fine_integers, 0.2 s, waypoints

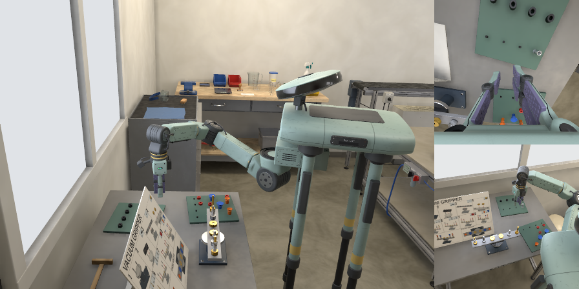R 668 180 138, 0 0 -100, 44 -90 -1, 25. Base. Camera 183 1428 860, 19 -91 -36, -98 -21 4
66785,18031,13826,-30564,-7058,58,2468,0,0,0

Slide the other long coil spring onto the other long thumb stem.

70789,14099,11606,-30629,-7072,14,2468,-6,-6,1
